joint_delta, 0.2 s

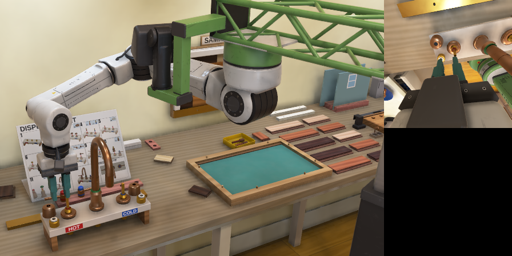R joints 3 94 -105 92 -86 75 -74, 690 334 950, 0 0 -100, -31 -95 0, 24. Torso joints 440. Base. Camera -320 948 1670, 60 -68 -41, -74 -67 3

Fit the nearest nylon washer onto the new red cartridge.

R452480491457491493509508 B500500500
